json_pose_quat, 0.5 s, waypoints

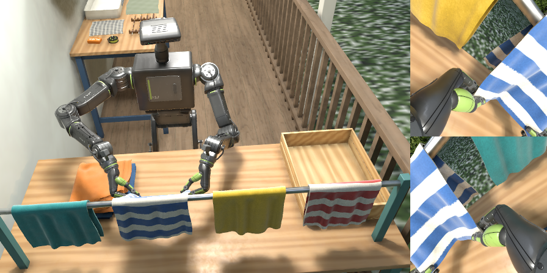R 661 -107 1004, 28 87 -41, 77 -46 -44, 0, tips 15 40 126, 21 53 126, 5 50 127, -13 47 122, -27 49 109. L 657 87 998, 29 -87 -40, -77 -46 45, 0, tips 15 -39 125, 21 -52 126, 5 -51 127, -13 -47 122, -28 -49 109. Base. Camera 1599 155 2119, -75 2 -66, 5 100 -3
{"right": {"position": [0.661, -0.107, 1.004], "rotation": [0.419, -0.779, -0.310, -0.349], "gripper": 0.000, "thumb": [0.015, 0.040, 0.126], "index": [0.021, 0.053, 0.126], "middle": [0.005, 0.050, 0.127], "ring": [-0.013, 0.047, 0.122], "little": [-0.027, 0.049, 0.109]}, "left": {"position": [0.657, 0.087, 0.998], "rotation": [0.421, 0.781, -0.304, 0.348], "gripper": 0.000, "thumb": [0.015, -0.039, 0.125], "index": [0.021, -0.052, 0.126], "middle": [0.005, -0.051, 0.127], "ring": [-0.013, -0.047, 0.122], "little": [-0.028, -0.049, 0.109]}, "base": [0.000, 0.000, 0.000]}

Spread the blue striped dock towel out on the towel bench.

{"right": {"position": [0.654, -0.106, 1.007], "rotation": [0.435, -0.782, -0.299, -0.330], "thumb": [0.021, 0.083, 0.102], "index": [0.018, 0.030, 0.115], "middle": [0.005, 0.036, 0.119], "little": [-0.028, 0.049, 0.109]}, "left": {"position": [0.651, 0.088, 1.002], "rotation": [0.438, 0.784, -0.290, 0.330], "thumb": [0.020, -0.080, 0.102], "index": [0.019, -0.029, 0.114], "middle": [0.005, -0.035, 0.119], "ring": [-0.013, -0.047, 0.121]}, "base": [0.000, 0.000, 0.001]}
